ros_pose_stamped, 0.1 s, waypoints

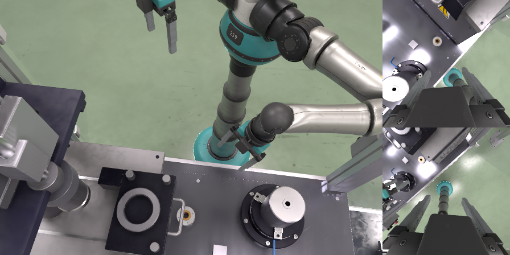R 339 -3 636, 0 0 -100, 0 -100 0, 80. L 316 275 385, 24 -18 -95, 5 -98 20, 80. Camera 592 442 1150, -28 -36 -89, -79 61 0
right_pose: {position: {x: 0.3389, y: -0.0025, z: 0.6356}, orientation: {x: -1.000, y: 0.000, z: -0.001, w: 0.001}}
right_gripper: {position: 0.0800}
left_pose: {position: {x: 0.3158, y: 0.2752, z: 0.3854}, orientation: {x: 0.988, y: 0.037, z: 0.120, w: 0.094}}
left_gripper: {position: 0.0800}

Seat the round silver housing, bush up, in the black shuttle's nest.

right_pose: {position: {x: 0.3390, y: -0.0025, z: 0.6355}, orientation: {x: -1.000, y: 0.000, z: 0.000, w: 0.001}}
left_pose: {position: {x: 0.3262, y: 0.2799, z: 0.3643}, orientation: {x: 0.983, y: 0.044, z: 0.152, w: 0.089}}
